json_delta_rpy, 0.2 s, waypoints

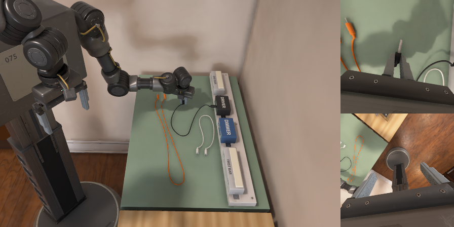R 380 -71 548, 0 0 -100, 0 -100 0, 110. L 256 653 47, -8 24 -97, 95 31 0, 14. Base. Camera 943 -348 1107, -44 57 -69, 78 63 2

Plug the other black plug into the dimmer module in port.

{"right": {"position": {"x": -0.4, "y": -0.3, "z": 0.1}}, "left": {"position": {"x": 23.6, "y": -20.3, "z": 38.4}, "rotation": {"roll": 0.0, "pitch": 0.0, "yaw": -13.9}, "grip": 0.00}, "base": {"forward": 0.1, "left": 0.0, "turn_left": 0.0}}
